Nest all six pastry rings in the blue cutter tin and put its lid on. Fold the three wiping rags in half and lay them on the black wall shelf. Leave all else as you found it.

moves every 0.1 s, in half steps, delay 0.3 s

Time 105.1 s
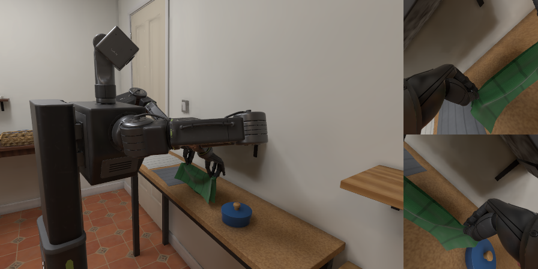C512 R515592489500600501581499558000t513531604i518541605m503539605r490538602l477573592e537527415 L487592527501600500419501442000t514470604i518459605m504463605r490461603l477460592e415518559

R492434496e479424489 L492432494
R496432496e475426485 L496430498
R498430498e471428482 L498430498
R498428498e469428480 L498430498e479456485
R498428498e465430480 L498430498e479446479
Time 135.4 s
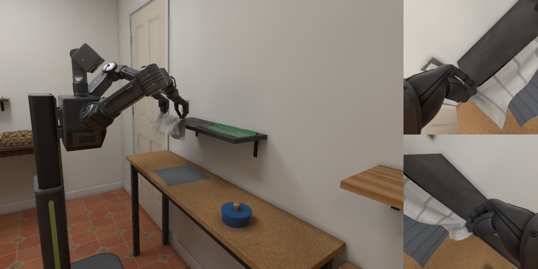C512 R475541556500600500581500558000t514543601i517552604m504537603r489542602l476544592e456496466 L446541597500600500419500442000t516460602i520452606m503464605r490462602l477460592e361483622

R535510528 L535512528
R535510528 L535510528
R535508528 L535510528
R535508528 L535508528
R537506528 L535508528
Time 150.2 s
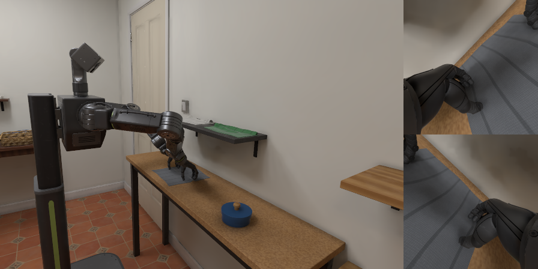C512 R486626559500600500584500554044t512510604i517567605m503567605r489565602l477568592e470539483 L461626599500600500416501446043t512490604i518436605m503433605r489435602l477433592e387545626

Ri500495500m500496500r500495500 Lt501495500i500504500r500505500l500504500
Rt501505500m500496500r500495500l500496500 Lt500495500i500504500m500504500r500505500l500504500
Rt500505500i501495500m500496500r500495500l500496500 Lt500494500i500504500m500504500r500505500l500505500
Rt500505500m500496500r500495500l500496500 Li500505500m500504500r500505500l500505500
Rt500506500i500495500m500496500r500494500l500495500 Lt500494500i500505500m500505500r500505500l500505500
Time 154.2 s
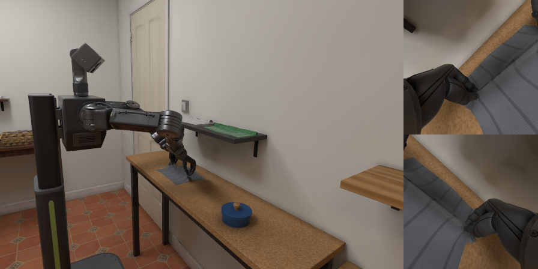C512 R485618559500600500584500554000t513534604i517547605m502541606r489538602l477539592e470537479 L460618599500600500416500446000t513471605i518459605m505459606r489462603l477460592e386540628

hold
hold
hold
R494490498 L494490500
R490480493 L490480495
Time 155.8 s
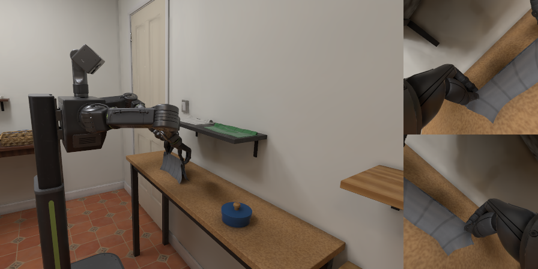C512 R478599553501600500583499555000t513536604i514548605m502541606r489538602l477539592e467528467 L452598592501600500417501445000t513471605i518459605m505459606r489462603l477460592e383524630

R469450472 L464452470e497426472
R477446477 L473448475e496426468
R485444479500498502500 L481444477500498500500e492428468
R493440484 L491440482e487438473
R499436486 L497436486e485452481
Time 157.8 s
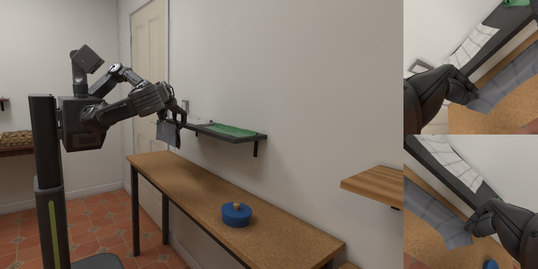C512 R473549539500600500581500558000t513536604i514548605m502540606r489538602l477539592e455512449 L446548577500600500419500442000t513471605i518459605m505459606r489462603l477460592e372484613

R519460513 L517466515e499494490
R517468515 L515474515e497490486
R515472513 L513478513e497488486
R513478511 L509482511e501494490
R511482511e499482514 L508484508e502498496
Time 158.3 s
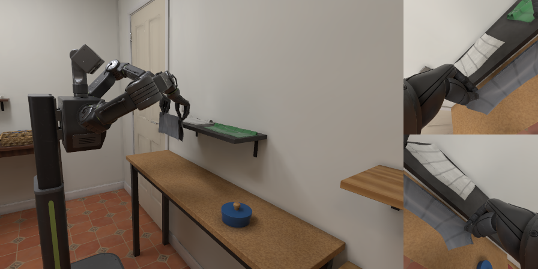C512 R477538539499600500581500558000t513536604i514548605m502540606r489538602l477539592e453506450 L450537578500600500419500442000t513471605i518459605m505459606r489462603l477460592e371481610

R509486511e495480512 L508486508e504502498
R508488508e495480510 L506488508e506502500
L504492506e504502500
hold
R498498500
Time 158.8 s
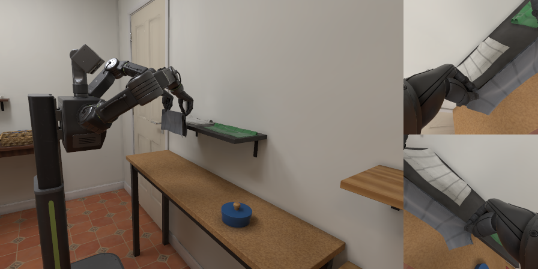C512 R481534542499600500581500558000t513536604i514548605m502540606r489538602l477539592e453502453 L453533580500600500419500442000t513471605i518459605m505459606r489462603l477460592e370479608

hold
hold
hold
hold
hold
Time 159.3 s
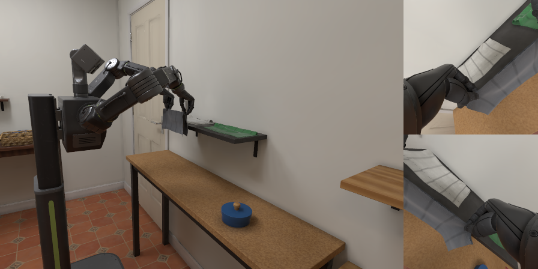C512 R482533542500600500581500558000t513536604i514548605m502540606r489538602l477539592e453501454 L454533580500600500419500442000t513471605i518459605m505459606r489462603l477460592e371479608

hold
hold
hold
hold
hold
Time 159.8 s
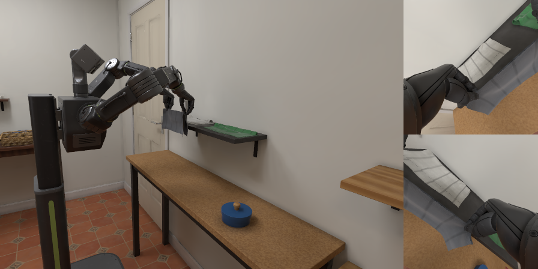C512 R482533542500600500581500558000t513536604i514548605m502540606r489538602l477539592e453501454 L454533580500600500419500442000t513471605i518459605m505459606r489462603l477460592e371479608

hold
hold
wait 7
R504498504 L502498506
R509498511 L509498511
R519498517 L519500517
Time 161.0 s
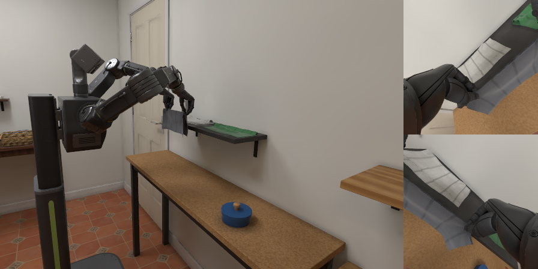C512 R482533542500600500581500558000t513536604i514548605m502540606r489538602l477539592e453501454 L454533580500600500419500442000t513471605i518459605m505459606r489462603l477460592e371479608

R527498521 L525500523
R531498524 L529500526
R531498526 L531498528
R531498526500500498500 L531498528
R531498526 L531498526
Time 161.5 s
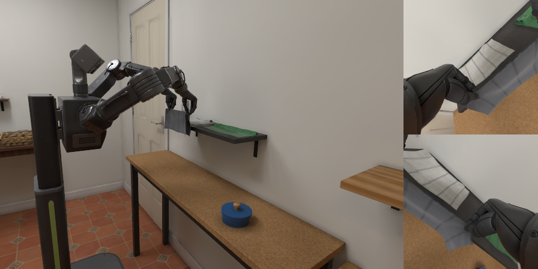C512 R486533546499600500581501558000t513536604i514548605m502540606r489538602l477539592e454500458 L459533584500600500419500442000t513471605i518459605m505459606r489462603l477460592e373481608

R533498524e506490532 L531498526
R533498524 L531500526
R533498524 L531500528e522516493
R531498526 L531500528
R531500526 L531500528
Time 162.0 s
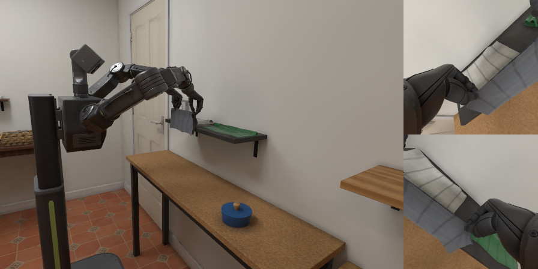C512 R494533551500600500581501558000t513536604i514548605m502540606r489538602l477539592e456498464 L466532589500600500419500442000t513471605i518459605m505459606r489462603l477460592e378485608

R531504524 L531504526
R531508524 L529508526
R529512524 L529512524
R527516523 L527516523
R527518521 L527518523
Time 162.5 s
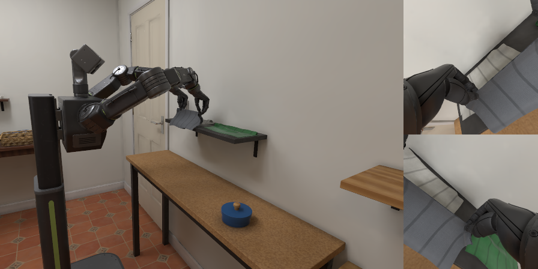C512 R501533556500600500581500558000t513536604i514548605m502540606r489538602l477539592e457498470 L473533594500600500419500442000t513471605i518459605m505459606r489462603l477460592e381488607

R527520521 L525522523
R525522519 L525522521
R523526519 L523526521
R521526517e509508526 L519528519
R517526515e507506524 L515528515
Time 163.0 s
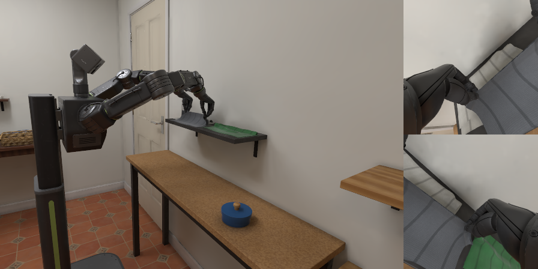C512 R508538561500600500581500558000t513536604i514548605m502540606r489538602l477539592e460500477 L481538599500600500419500442000t513471605i518459605m505459606r489462603l477460592e387495606

R513524511 L511524513
R508520508 L509520511
R506514506 L506514508
R506510506 L504512506
R504510506 L502510506e510520503
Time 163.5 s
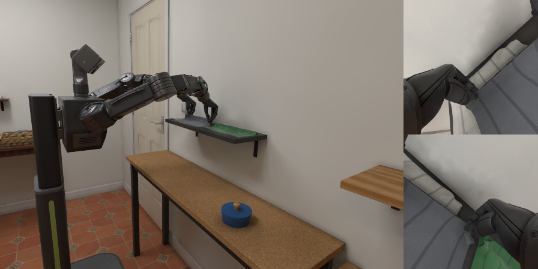C512 R512543564500600500581500558000t513536604i514548605m502540606r489538602l477539592e462502481 L485543602500600500419500442000t513471605i518459605m505459606r489462603l477460592e390499606

Le508518504
L498504504
hold
L496500500
hold
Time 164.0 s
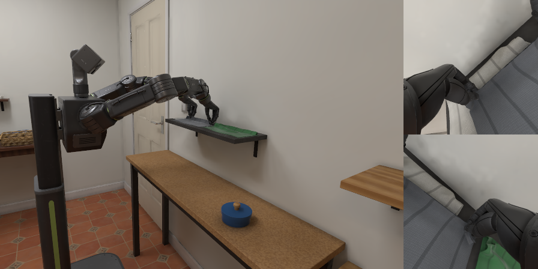C512 R514546565500600500581500558000t513536604i514548605m502540606r489538602l477539592e462503482 L486545603500600500419500442000t513471605i518459605m505459606r489462603l477460592e392502607

hold
R498498500t504527485i503484493m502492495r500502501l499502500 Lt503468485i497515493m499508495r500498500l500499500
Rt501510494i503494497m501502498r499510501l498507501 Lt501484494i499502498m498498498r499491501l498492501
Rt499490500i502507500m501517501r500519501l498521501 Lt500504499i500487501m498486500r499483500l499484501
Rt498482501i498512500m501518500l500520501 Lt499511500i500482501m498483500r500481500l500482500
Rt498480502i499513501m502516500r501510499l501514499 Lt499514500i499482500m498484500
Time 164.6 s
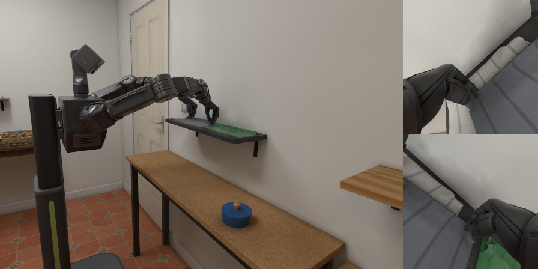C512 R514546565500600500581500558000t515536604i518548605m502540606r489539602l477540592e462503482 L486546603500600500419500442000t513471605i519459605m506459606r489461603l477459592e392502607

Rt499488501i500508500r501507499 Lt500510500i499488499m499491500r501492499l501495499
Rt500496500i500502500m501503500l501502499 Lt500503500i499496499m500497500l501496499
hold
Rl501501500
hold
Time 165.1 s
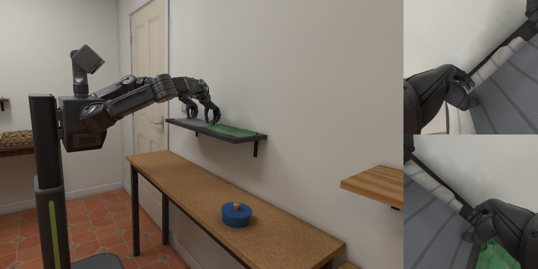C512 R514546565500600500581500558029t512518605i518561605m504560605r490558602l476560592e462503482 L486546603500600500419500442029t512482605i517440606m503440605r489441602l476441592e392502607

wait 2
R496492500 L496492500
R496484500 L496484500
R496470500 L496470500
R496460500 L494460500e504504496
R492452498 L490454497
R484452493 L484452493
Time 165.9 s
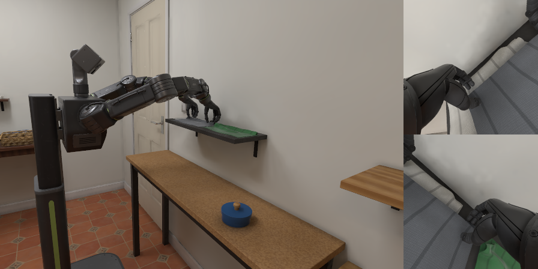C512 R514544565500600500581500558029t513519604i518560605m504560605r490560602l477562592e462502482 L486544603500600500419500442028t513481605i517440605m504440605r489440602l477438592e392501606

R475456485 L475456485
R465462476 L465462478e480468501
R457468472 L457470472
R455474472 L455474472
R459478474e488488469 L459480474
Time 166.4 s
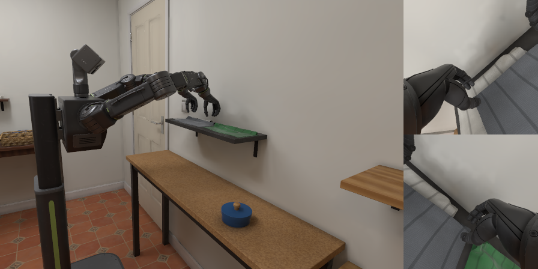C512 R512536564500600500581500558029t513519604i518560605m504560605r490560602l477562592e461500482 L485536602500600500419500442028t513481605i517440605m504440605r489440602l477438592e391500606

R463482476 L463482478e478474501
R469484480 L469486480e482476497
R473486483 L473486483
R477488485 L475486485
R479488487 L479488487
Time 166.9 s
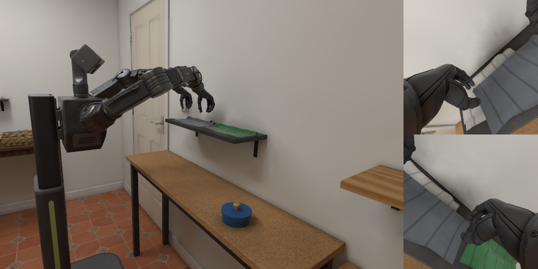C512 R503530558500600500581499558029t513519604i518560605m504560605r490560602l477562592e458497473 L476530596500600501419501442028t513481605i517440605m504440605r489440602l477438592e384491608

L484492491
R490494497
L494498500
R496498500
hold
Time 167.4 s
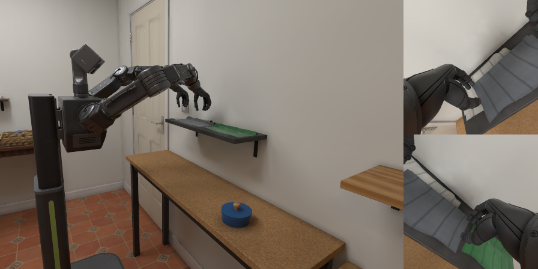C512 R500528555500600500581500558029t513519604i518560605m504560605r490560602l477562592e457497470 L472528593500600501419501442028t513481605i517440605m504440605r489440602l477438592e382489608

hold
R490498495t500494500i500506500m500506500r500506500l500506500 L490498495t500505500i500496500m500496500r500495500l500495500
R484498491t500489500i500511500m500511500r500511500l500512500 L482498491t500510500i500490500m500490500r500490500l500491500e490486493
R475496485t500484500i500516500m500515500r500516500l500515499 L473498485t500515500i500485500m500485500r500487501l500488500e483476489
R467496478t500482500i500517500m500517500r500516501l500514497 L467496480t500518500i500483500m500483500r500484501l500487498e478474491
R461496474t500483500i500518499m500518500r500517500l500512496 L463496476t500518499i500484500m500482500r500482500l500487496e480478497
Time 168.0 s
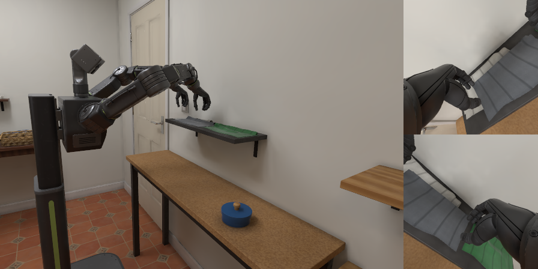C512 R499528554500600500581500558034t513516604i518562605m504563606r490563602l477565592e457497470 L472528593500600500419500442032t512483605i517438605m504438605r489437602l477436592e381489608

R461496474t500485499i500513499m500515500r500514500l500508496 L461496476t500516498i500485499m500484500r500484499l500488495e480482501
R461496476i500508499l500506497 L461496476
R461496476l500506497 L461496476
R461496476 L461496474l500498499
R461496474l499504498 L461496474
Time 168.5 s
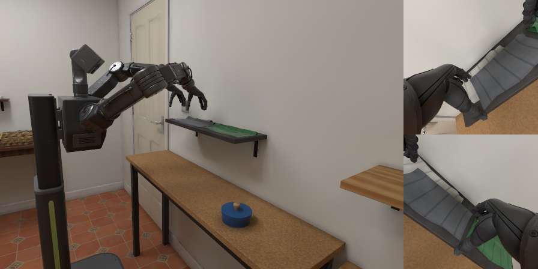C512 R492528549500600500581499558081t513491604i518589604m504589606r490589602l477583588e455497463 L464528588500600501419501442081t512509604i517412604m504411606r489412602l477415587e375483607

R463496476 L463496476l500499499
R465496478 L465496478l500499499
R471496482 L471498482l500499500
R475498485e491500486 L475498485
R479498487 L479498487e488488491
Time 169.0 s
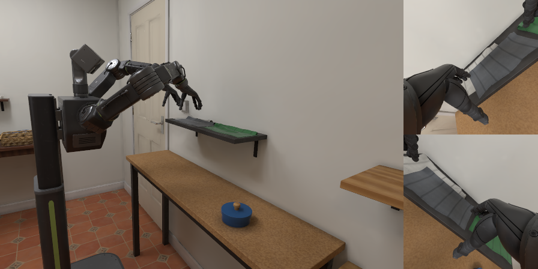C512 R484527544500600500581499558081t513489603i518588605m504590606r490590602l476588586e453499457 L457527582500600501419501442081t512511603i517411604m504410606r489410602l477413586e371480608

R481498489 L481498489e487484485
R482496491 L483498489e487482483
R484498491 L484498491e489484485
L488498493e493490490
R492498498
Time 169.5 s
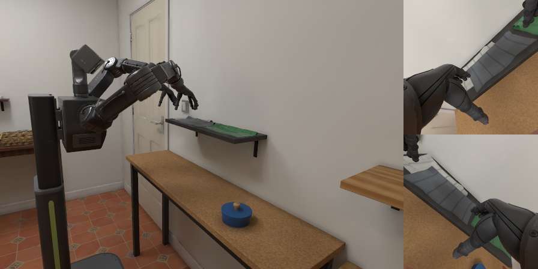C512 R480527541500600500581500558081t513489603i518588605m504590606r490590602l476588586e451499454 L453527580500600500419500442081t512511603i517411604m504410606r489410602l476412586e369477606

hold
hold
hold
hold
hold
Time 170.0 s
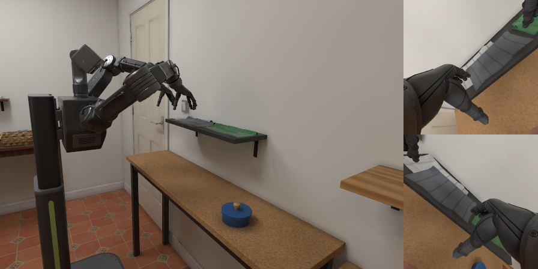C512 R479527540500600500581500558081t513489603i518588605m504590606r490590602l476588586e451499453 L452527578500600500419500442081t512511603i517411604m504410606r489410602l476412586e367475604

hold
hold
hold
hold
hold
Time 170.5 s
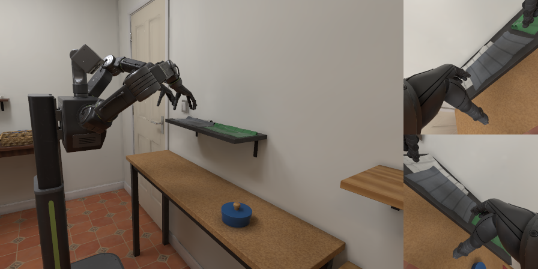C512 R479527540500600500581500558081t513489603i518588605m504590606r490590602l476588586e451499453 L452527578500600500419500442081t512511603i517411604m504410606r489410602l476412586e367475604

hold
hold
hold
hold
hold
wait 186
done
